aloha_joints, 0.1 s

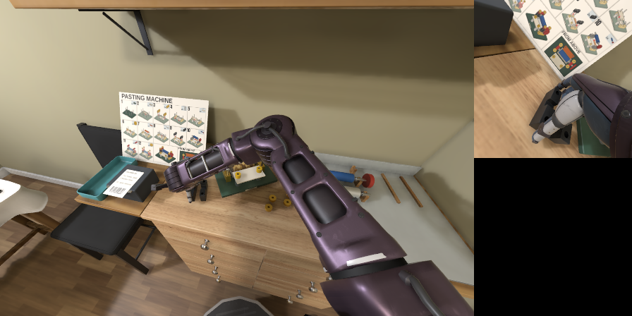R joints 96 0 -119 89 58 -68 111, 519 95 28, -1 1 -100, 99 -12 -1, 61, tips 13 -11 103, 13 89 104, 5 36 62, -8 34 55, -18 33 50. Torso joints 699. Base. Camera 133 -14 526, 72 -12 -68, -16 -99 0
[1.682, -0.009, -2.081, 1.558, 1.012, -1.195, 1.932, 0.76, 0.013, -0.011, 0.103, 0.013, 0.089, 0.104, 0.005, 0.036, 0.062, -0.008, 0.034, 0.055, -0.018, 0.033, 0.050, 0.699, 0.000, 0.000, 0.000]

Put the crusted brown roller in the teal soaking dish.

[1.706, 0.001, -2.064, 1.575, 1.033, -1.208, 1.919, 0.75, 0.013, -0.011, 0.103, 0.013, 0.088, 0.104, 0.005, 0.037, 0.061, -0.008, 0.034, 0.056, -0.018, 0.033, 0.050, 0.699, 0.000, 0.000, 0.000]
